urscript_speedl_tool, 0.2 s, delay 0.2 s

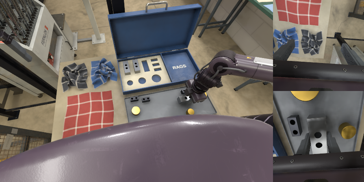R 285 586 248, 0 100 0, 19 0 -98, 35. L -413 279 251, 0 100 0, -98 0 -20, 110. Base. Head -11 63. Camera 634, 0 89 45, 100 0 0

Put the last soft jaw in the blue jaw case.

speedl(in_tool([-0.048, -0.074, -0.097, 0.00, -0.01, 0.41]), a=5) # right
rq_move(255) # right
speedl(in_tool([0.000, 0.000, 0.000, 0.00, 0.00, 0.00]), a=5) # left
rq_move(0) # left
set_base([0.000, 0.000, 0.00])
set_head([0.00, 0.00])
